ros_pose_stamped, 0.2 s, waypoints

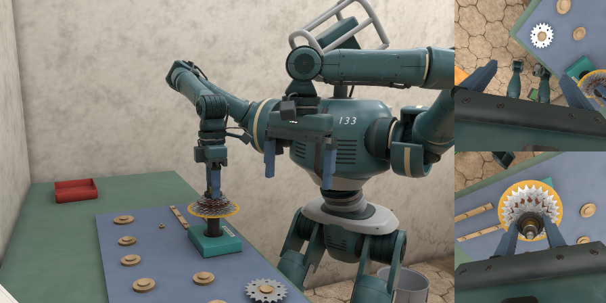R 387 -171 156, -1 1 -100, 59 80 0, 45. L 455 98 253, 1 -1 -100, 0 -100 1, 110. Base. Camera 1085 428 445, -77 -61 -20, -62 78 0
right_pose: {position: {x: 0.3865, y: -0.1707, z: 0.1560}, orientation: {x: -0.313, y: -0.950, z: -0.003, w: 0.005}}
right_gripper: {position: 0.0449}
left_pose: {position: {x: 0.4554, y: 0.0979, z: 0.2533}, orientation: {x: 1.000, y: 0.001, z: 0.003, w: 0.005}}
left_gripper: {position: 0.1100}
base: {forward: 0.0000, left: 0.0000, turn_left: 0.000}

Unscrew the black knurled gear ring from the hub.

right_pose: {position: {x: 0.3863, y: -0.1712, z: 0.1565}, orientation: {x: 0.164, y: -0.986, z: -0.004, w: 0.001}}
right_gripper: {position: 0.0358}
left_pose: {position: {x: 0.4551, y: 0.0974, z: 0.2531}, orientation: {x: 1.000, y: 0.001, z: 0.001, w: 0.000}}
base: {forward: 0.0001, left: 0.0000, turn_left: 0.000}
